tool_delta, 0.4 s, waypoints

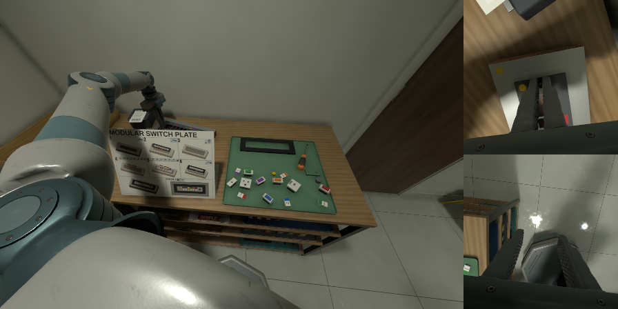R 604 425 8, 0 100 -1, -12 -1 -99, 55. L -413 606 750, 0 100 0, 39 0 92, 8. Base. Head 27 50. Camera 669, 0 77 64, 100 0 0

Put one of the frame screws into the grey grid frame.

R500500500500500500500 L500500501500500596493 B500500500
